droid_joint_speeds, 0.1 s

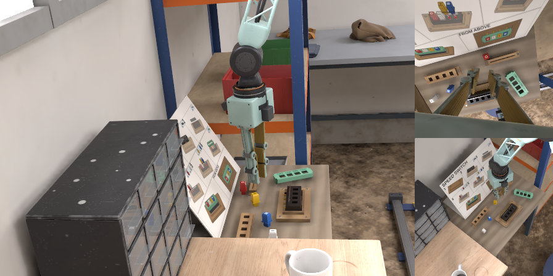R joints -4 41 119 1 21 27, 684 44 85, -1 0 -100, -41 -91 0, 30. Torso joints 160. Camera 501 1430 804, 20 -90 -39, -98 -18 -10

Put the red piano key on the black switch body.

[0.09, 0.11, -0.22, 0.01, 0.12, -1.36, 0.83, 0.000]
